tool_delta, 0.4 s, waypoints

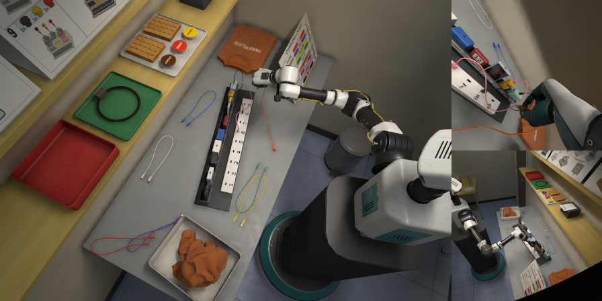R 183 1115 922, 2 92 40, -97 -8 23, 0, tips 16 39 124, 16 57 126, 7 45 63, -10 43 57, -22 42 51. Base. Camera 1352, 2 89 45, 100 -2 0

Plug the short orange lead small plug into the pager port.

R500500501500500499500t501505498i501496499m500499502r500500501l501499502 B500500500
